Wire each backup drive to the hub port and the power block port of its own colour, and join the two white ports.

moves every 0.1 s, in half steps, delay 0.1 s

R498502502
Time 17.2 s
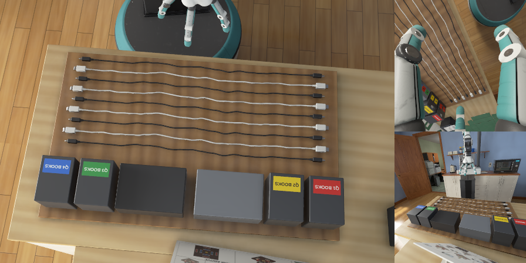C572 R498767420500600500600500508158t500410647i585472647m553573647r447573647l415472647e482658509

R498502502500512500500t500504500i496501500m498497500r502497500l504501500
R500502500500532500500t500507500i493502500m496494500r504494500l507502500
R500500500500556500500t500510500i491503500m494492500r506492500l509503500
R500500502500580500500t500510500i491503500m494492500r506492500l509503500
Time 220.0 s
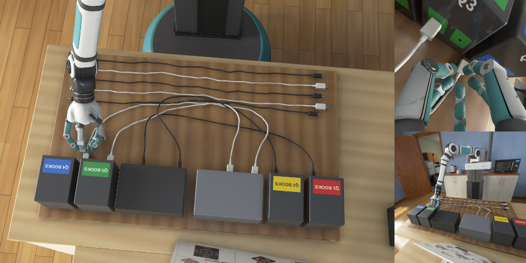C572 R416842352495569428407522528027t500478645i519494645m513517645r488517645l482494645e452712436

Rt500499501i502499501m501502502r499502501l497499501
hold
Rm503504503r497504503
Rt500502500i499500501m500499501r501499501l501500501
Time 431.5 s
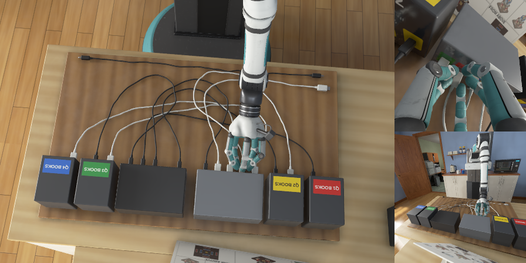C572 R532835336491555417407526527023t500482646i517495646m510514647r488519648l479491648e530705419

R498494498r501484494
R497492497r501483493l511513493
R497492497r501483493
R499492496r502482492l512514492
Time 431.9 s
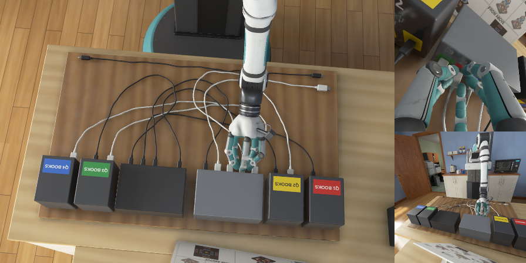C572 R532834336491555417407526527022t500482646i517495646m510514647r488519648l480491648e530704420

R499492496r502481492l512515492
Rl513515492
R498498498r501480492l513516492
Rr501479491l513516491
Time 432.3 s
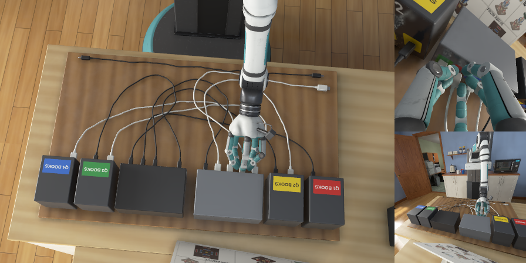C572 R532833336491555417407526527022t500482646i517495646m510514647r490518648l481492648e530703420

Rl513517491
Rr501478490
R498500498496502501500r501477490l514518490
R497500497494502501500
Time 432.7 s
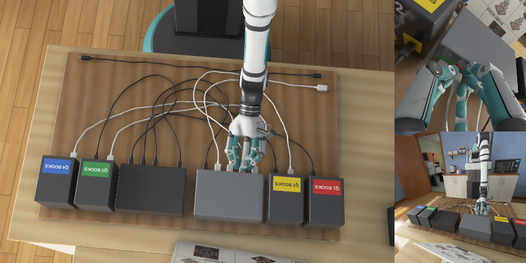C572 R532833336491555417407526527021t500482646i517495646m510514647r490518648l481491648e530703420

R499500496494500501500r500476489l514519489
R499498494494500499500l515520489
R499498494492500500500r500475489l515520488
hold
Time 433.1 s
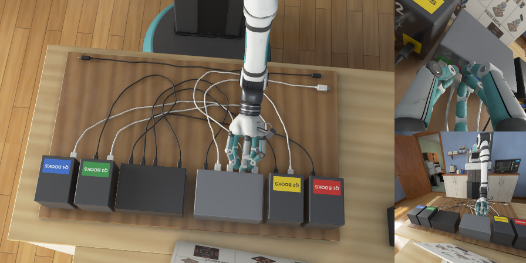C572 R532833336490552415407527527021t500482646i517495646m510514647r491518647l482491648e530704420

R499500494494500501500r499474488l515521488
Rl515521488
Rr499473487l515522487
Rl516522487
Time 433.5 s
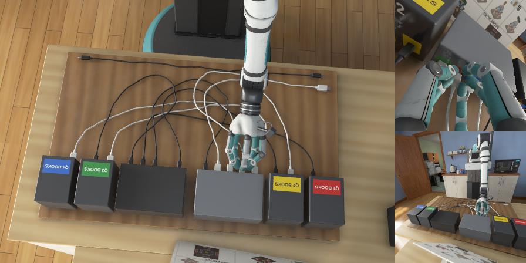C572 R532833336490550414407527526021t500482646i517495646m510514647r491518647l482491647e530705420

Rr499472487l516523487
Rl516523486
R496502493r498471486l516524486
hold
R496504493r498470485l517525485
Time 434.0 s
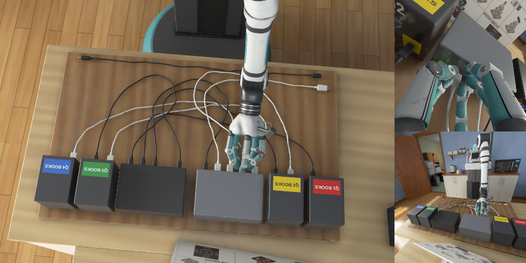C572 R532833336490550414407527526021t500482646i517495646m510514647r491518647l482491647e530706419

hold
R498504492r498469485l517526485
Rr497469485l517526484
Rr497468485l517527484
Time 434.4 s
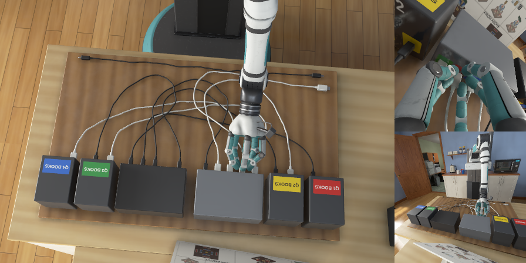C572 R532834336490550414407527526021t500482646i517495646m510514647r491517647l482491647e530706419

Rr497468484
Rl518527483
Rr497467484l518528483
R496500493496500499500r497466483
R496500491494500499500l518529482
R497500488492500500500r496466483l519529482
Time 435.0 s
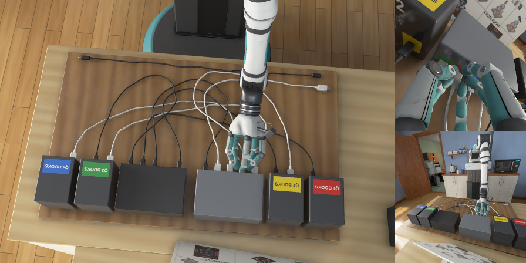C572 R532834336490549413407527526021t500482646i517495646m510514647r491517647l482492647e530707419

R497500486492500500500r496465482
R497500486492500500500l519530481
R497498484490500500500r496464482
Rr496464481l520531480
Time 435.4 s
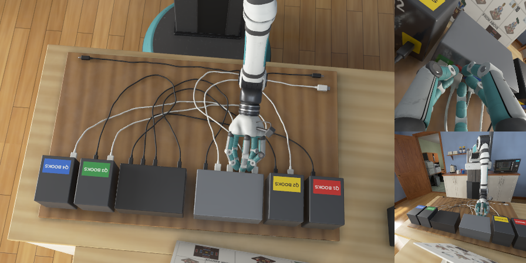C572 R532834335491546412407528524021t500482646i517495646m510514647r491517647l482492647e530709419

Rr496463481
hold
Rl520532479
Rr495462480
hold
Rr495461479l521533478
R496496482
Rl521534478
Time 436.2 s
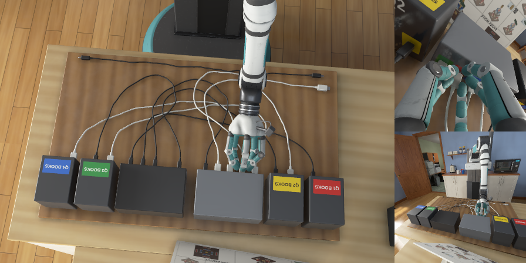C572 R532834335491544411407528524021t500482646i517495646m510514647r491517647l482492647e531710419

R496494482l521534477
R498494480r495460479
Rr495460478
Rr495460478l522535476
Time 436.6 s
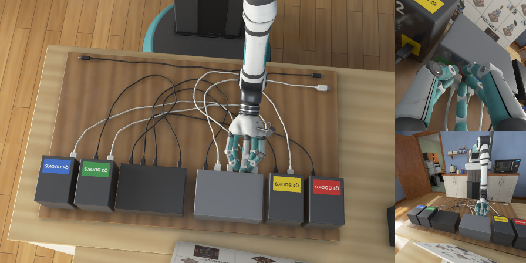C572 R532833334491544411407529524020t500482646i517495646m510514647r492517647l483492647e530709419

R496500491r494461478
Rr494461479l520535477
Rt500499500i501500500r493462479
R497498495t500496500i504499500m503503500r491465480l515534479
R498500498t500492500i507497500m505506499r488469481l511533480
R498500502t500490500i510497500m506509499r484473482l506532481
